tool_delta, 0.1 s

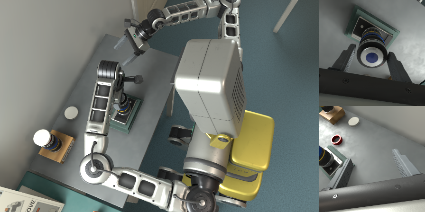R -166 869 588, -71 61 -35, -44 0 90, 81. L -160 864 387, -1 100 0, -10 0 -100, 65. Base. Camera 1737, -1 92 38, 100 1 0

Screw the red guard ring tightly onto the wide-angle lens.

R500500500 L500500502500501471505
